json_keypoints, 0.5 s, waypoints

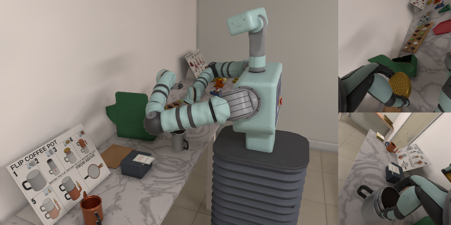R 383 -29 150, 1 0 -100, 60 80 1, 55, tips 13 6 105, 17 73 105, 3 74 105. L 480 -17 274, 0 0 -100, -82 58 0, 60, tips 13 -4 105, 17 -77 105, 3 -77 105. Base. Camera -120 1182 832, 38 -83 -40, -91 -40 -3
{"right": {"points": [382.2, -28.9, 269.7, 360.8, -58.5, 149.4, 405.5, 1.4, 149.9], "thumb": [12.5, 6.3, 104.6], "index": [17.3, 73.0, 105.1], "middle": [3.0, 74.2, 105.2]}, "left": {"points": [479.9, -17.1, 394.4, 447.6, 5.8, 274.3, 512.7, -40.0, 274.5], "thumb": [13.0, -4.5, 104.8], "index": [17.2, -76.9, 105.4], "middle": [3.5, -76.6, 104.8]}, "base": [0.0, 0.0, 0.000]}

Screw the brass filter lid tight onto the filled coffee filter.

{"right": {"points": [375.1, -38.5, 266.5, 367.2, -66.7, 146.3, 383.5, -9.0, 146.7], "thumb": [16.7, 49.0, 92.1], "index": [16.6, 44.9, 100.1], "middle": [4.1, 56.5, 101.1]}, "left": {"points": [479.7, -16.8, 394.5, 453.4, 1.7, 274.4, 506.7, -35.7, 274.6], "thumb": [16.6, -49.0, 92.6], "index": [16.1, -45.2, 100.5], "middle": [5.0, -59.9, 102.0]}, "base": [-0.1, 0.1, 0.000]}
